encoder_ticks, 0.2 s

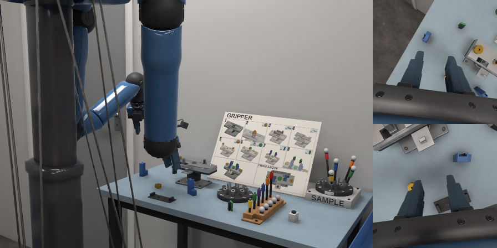R joints -53 9 95 -14 -93 -130, 393 115 107, 29 0 -96, 1 -100 0, 41. L joints 4 -14 137 -13 -101 -152, 388 288 211, 35 25 -90, 60 -80 1, 39. Torso joints 817. Base. Camera -595 -1072 549, 65 73 -18, 75 -66 1
1444,2156,3123,1893,985,571,41,2092,1883,3612,1895,901,315,39,817,0,0,2048

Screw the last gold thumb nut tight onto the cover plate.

1446,2260,2953,1994,976,605,41,2168,1846,3627,1835,1008,330,39,817,0,0,2048
